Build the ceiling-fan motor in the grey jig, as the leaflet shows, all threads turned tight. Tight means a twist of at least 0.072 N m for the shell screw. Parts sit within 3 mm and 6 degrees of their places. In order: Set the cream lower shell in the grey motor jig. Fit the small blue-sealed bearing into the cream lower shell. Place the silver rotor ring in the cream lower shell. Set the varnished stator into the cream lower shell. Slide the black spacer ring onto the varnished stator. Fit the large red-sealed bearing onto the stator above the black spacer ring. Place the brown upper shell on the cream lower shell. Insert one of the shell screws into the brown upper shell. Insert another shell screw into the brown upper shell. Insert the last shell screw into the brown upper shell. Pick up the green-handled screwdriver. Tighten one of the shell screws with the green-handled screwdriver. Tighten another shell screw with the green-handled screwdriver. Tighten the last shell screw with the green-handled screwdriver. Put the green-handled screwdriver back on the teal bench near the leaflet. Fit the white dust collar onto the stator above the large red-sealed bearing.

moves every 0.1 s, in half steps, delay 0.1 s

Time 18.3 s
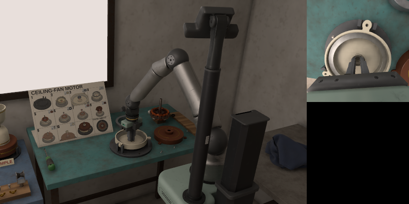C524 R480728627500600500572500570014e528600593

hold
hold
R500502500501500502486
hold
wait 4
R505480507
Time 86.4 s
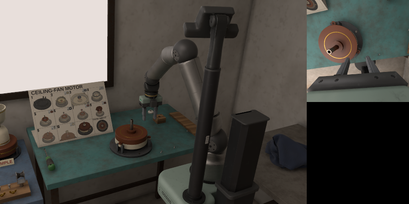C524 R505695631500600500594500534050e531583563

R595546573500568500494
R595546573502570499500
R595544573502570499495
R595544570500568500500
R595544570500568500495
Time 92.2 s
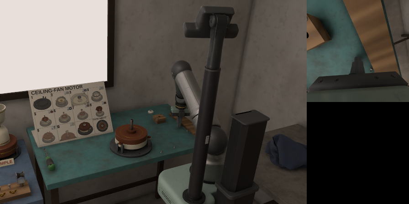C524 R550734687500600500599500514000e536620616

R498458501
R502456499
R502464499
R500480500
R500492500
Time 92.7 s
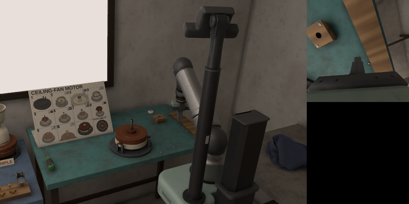C524 R549724687500600500599500514000e537615613

hold
hold
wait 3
R503488491500510500500
R509478482500526500510
R518484477500554500500
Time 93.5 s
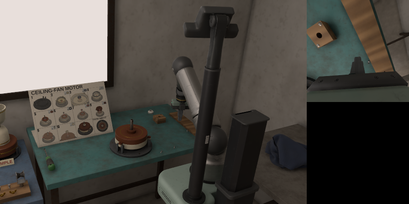C524 R550722686500600500600500508000e537614611

R526498477498582501508e479498488
R529504475498596501500
R529504475500596500506
R529504475500590500500
R526506477500580500500
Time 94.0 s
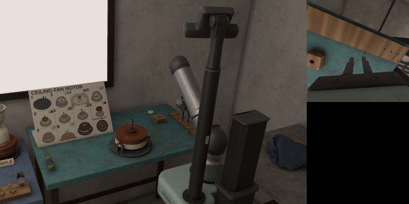C524 R557721679500600500576500435025e532612608

R517512486499556498500
R510518493499530498500
R505514497500514500500
R502504499500504500503
hold
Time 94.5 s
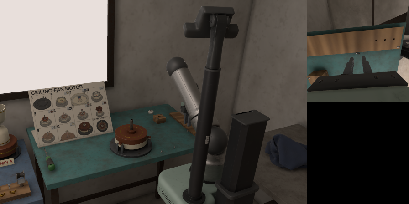C524 R561724676500600500546500411025e530614608

hold
hold
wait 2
R500514500
R502530499
R502536499e496520512
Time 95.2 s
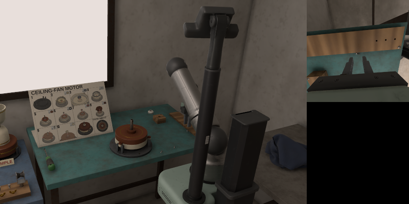C524 R561726676500600500547500412028e530615609

R500534500501498502500e496520512
R500530500
R500524500500500500500
R499518498
R500512500
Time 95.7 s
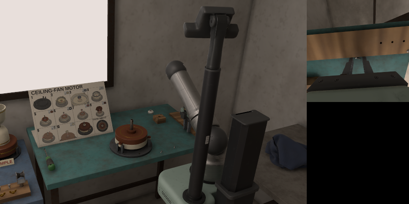C524 R561734676500600500547500412028e530620612

hold
R500502500
hold
R500502500500500500472
hold
hold
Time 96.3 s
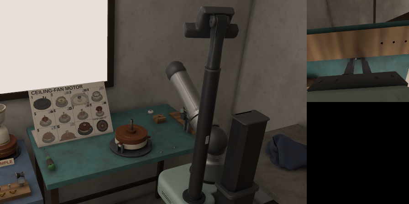C524 R561735676500600500547500412017e530620612

hold
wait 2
R498482501500498500500
R497464499500490500500
R489460495500464500500
R483470493500436500500
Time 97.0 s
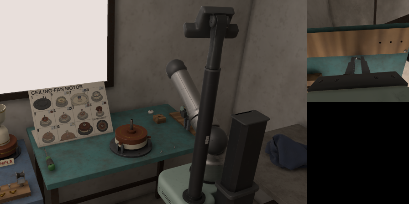C524 R560730676500600500553500415017e530618611

R479486490500418500500
R476498490500412500500
R475504488500410500500
R475506488500408500500e514486495
R476506490500408500500
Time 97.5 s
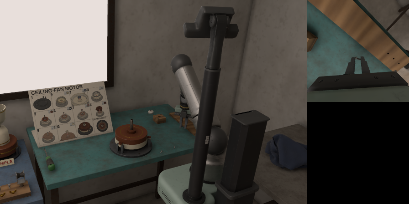C524 R554728673500600500598500479017e535610608

R476506490500408500500
R475504488500406500500
R475504488500408500500
R476506490500408500500
R476504490500408500500
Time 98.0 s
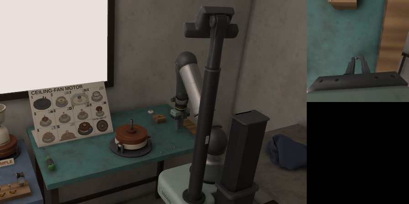C524 R547730670500600500578500562017e540607607

R476504490500408500500
R473506489500408500500e513494501
R475506488500408500500
R476506490500410500500
R479504490500416500500
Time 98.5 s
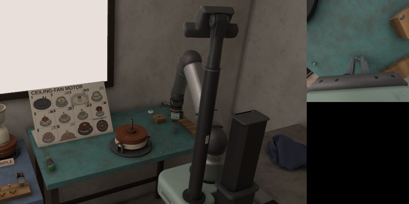C524 R540731667500600500501500600017e545605607

R480506492500426500500
R485512493500450500500
R493520497500472500500
R496518498500488500500
R500512500
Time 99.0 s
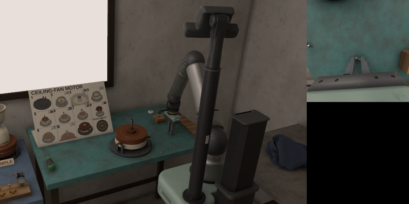C524 R536734666500600500453500588017e549606609

R500506500
hold
hold
R500502500500500500510
R500502500500500500509
hold
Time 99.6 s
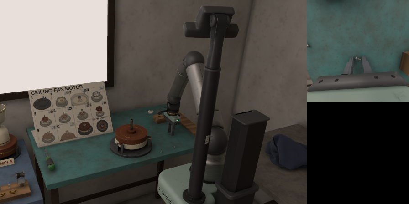C524 R536735665500600500453500588027e549606610

hold
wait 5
R500482500502504499500
R499460498506512501500
R497458492518540502500
R499470488528570502497
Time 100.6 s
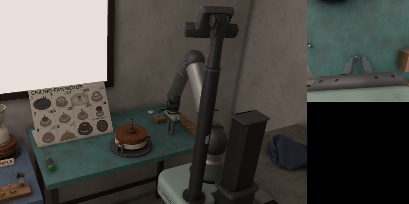C524 R536731665500600502456498590026e549603607

R494484485535586508500
R496494483539588514500
R497498485540588523500
R497498485541588528500
R499498484541586535500
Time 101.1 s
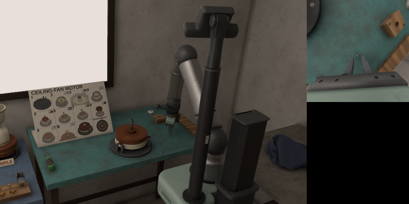C524 R535727661502594534532467589023e536596593

R495498482543582541500e507494495
R499496484542578546500e529498514
R499496484543572551497
R497494485542564554500
R496496488538556551500
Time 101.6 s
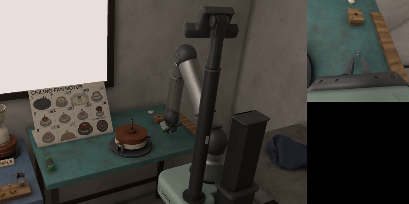C524 R534726657506576565593471524020e537595593

R496502498527538539500
R498508508517520525500
R501506509508510512500
R499502503
hold
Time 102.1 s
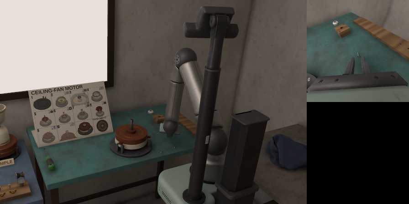C524 R534727656508562578599500489020e538601600

hold
hold
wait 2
R502508510500490500500
R504516524500482500500
R506520530500480500500
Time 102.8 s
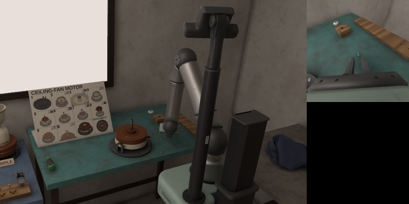C524 R534727657506562579600500492020e539601601

R503522529502482499500
R504520527
R503516522
R500512514
R501508512
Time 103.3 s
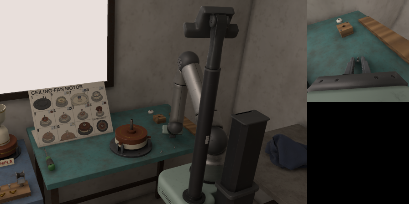C524 R535733664497561579600500504020e543607608

hold
hold
R501502502499500498480
hold
R501502502500500500500
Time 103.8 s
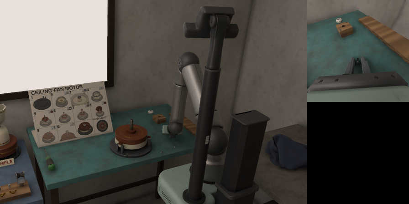C524 R535733666497561579600500504019e543608609

hold
hold
hold
R498484501
R494464499496500498500
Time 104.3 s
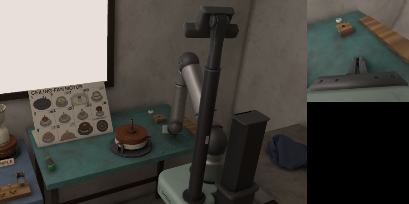C524 R535733666497561579600500504008e543608609

R475450495485498493500
R457448491475496488500
R456464489475496488500
R465482492480496492500
R473494497484496494500
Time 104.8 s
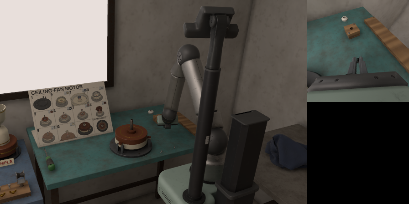C524 R527722664500573568599493508008e540595594

R477494494487498495500
R475492493487498495500
R475494493485498493500
R477498494484498494500
R474496494484498494500
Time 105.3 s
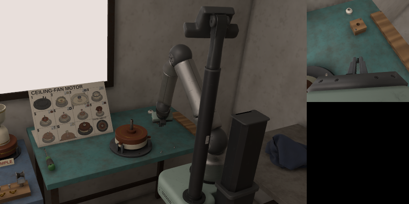C524 R520720662502582557599489511008e530594585

R472494495484496494500
R464488493484494494500
R465484495484494494500
R468486493483496493500
R470490492481496494500e467526481
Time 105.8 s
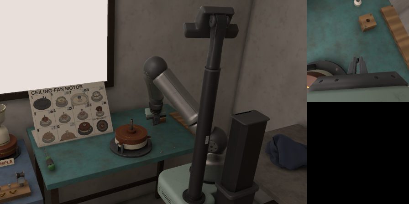C524 R511717661504590543597487518008e504604569

R467490491481496494500e482516495
R457486491473494492500e480522499
R427478482456488489500e473540514
R402468475444484486500
R396462473436484486500
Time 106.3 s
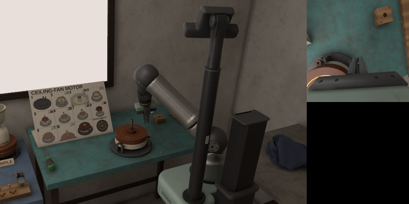C524 R497713657511598515594485530008e496612567

R399464473436484488500
R406472477441486492500
R416484478449488497500
R440518483460492499500
R464546491474496501500
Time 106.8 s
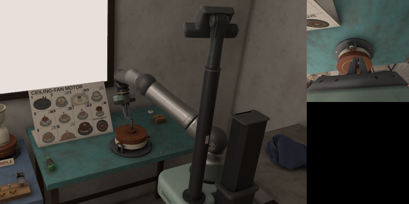C524 R472706651521592467588497547008e496630588

R482550495487498502500
R493536497e495528506
R497518499
hold
R501500502
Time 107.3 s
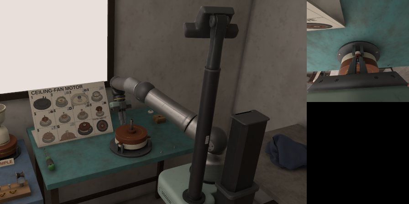C524 R468715650522589459587501549008e495642595

hold
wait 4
R500504500
R500508500501500502500
R500510500
R499510498
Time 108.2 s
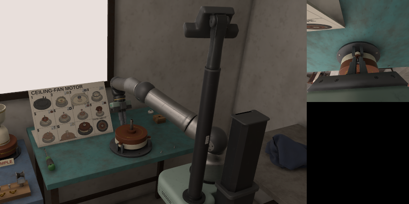C524 R468716650521589459587501548008e495642595

R500510500
R500510500
hold
hold
hold
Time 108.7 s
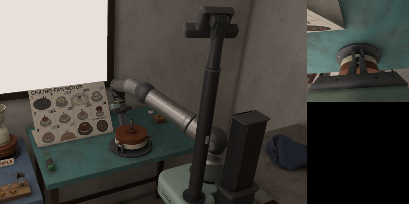C524 R468718650521589460587501548008e495643595

R500500500500500500510
R500500500500500500507
hold
hold
hold
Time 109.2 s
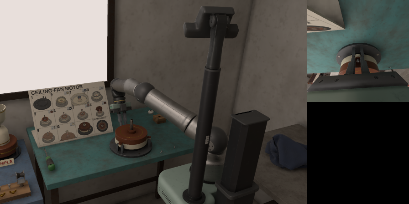C524 R468718650521589460587501548015e495643595

hold
R502482499
R506462498498504501500
R529452492495514503500
R556454486491526504500
R581460480486538505500
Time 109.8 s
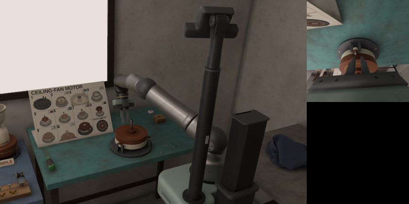C524 R473710648516588456591504542015e497637594

R596474477482544505503e533440499
R604488474476546504500e536456509
R603498473475546503500e540468523
R602512475471544501500e540488533
R601524477470542499500
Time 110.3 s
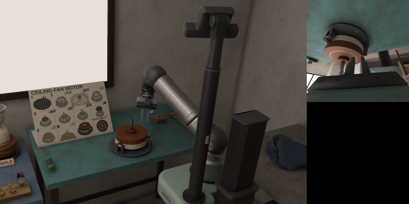C524 R499706641490578438599512499018e506622595

R597538479469538497500
R592546478469534497500
R580552471471530496503e553526558
R563552464473524497500e554520550
R535548456481516496500
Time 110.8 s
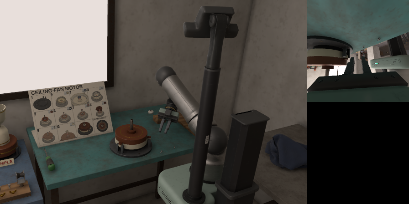C524 R524718634468558425593504464021e518627609

R507546451489508498500
R492532457496502498500
R492522471
R493510486
hold
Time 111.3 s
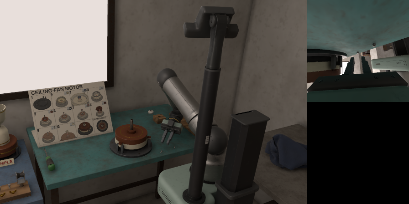C524 R525727624465553423591500459021e520630612

R500500500
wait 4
R495508489
R491516480500498500500
R489520474500496500500
R489520474
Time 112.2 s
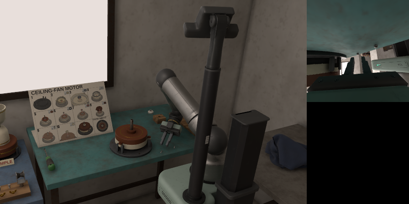C524 R524729621466553423591500459021e519630612

R490518475500498500500
R492514481
R494508487
R496504491
R498502494
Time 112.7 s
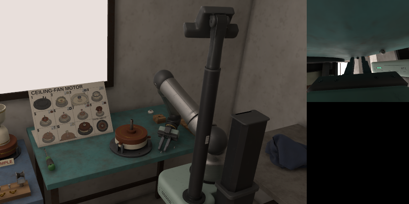C524 R521733616467553422592500461021e516631610

R498502497
hold
R499502498500500500479
hold
hold
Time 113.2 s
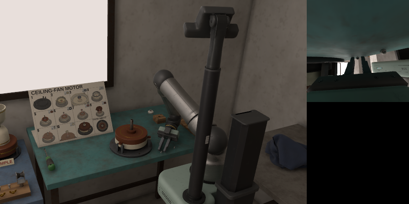C524 R521733615467553422592500461008e516631610

hold
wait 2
R499482498
R497460499e496470481
R492438498505500497500
R481426496512500492500
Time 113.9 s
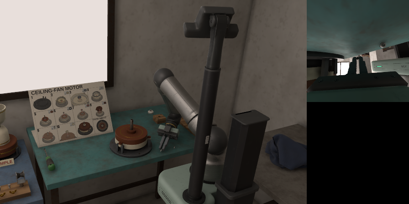C524 R521729615467553422592500461008e516628608

R460422491525500487500
R440426488537502479500
R425434484547504473500e478400352
R415440483554504470500e490410339
R408450483560504468500e523414350
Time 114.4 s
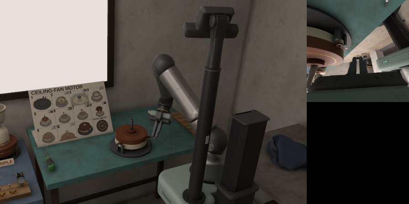C524 R508709612476577441591496459008e512603581

R404460484564504466500e544426374
R399478485567504466500e530454396
R393494486570504468500e495488406
R399508487567504470500e450524400
R410522487559502473500
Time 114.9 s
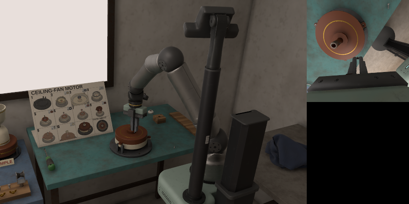C524 R482701608504600497588495452008e517588548

R437544490543502482500
R465560495525502490500
R487556502511502495500
R496544501
R502522499
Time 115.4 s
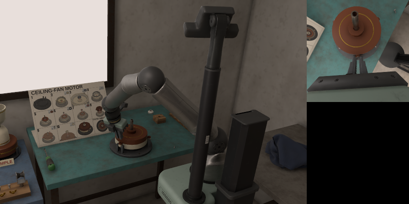C524 R466712606519593531587499450008e499603530

R503508501
hold
hold
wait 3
R500502500
R500506500
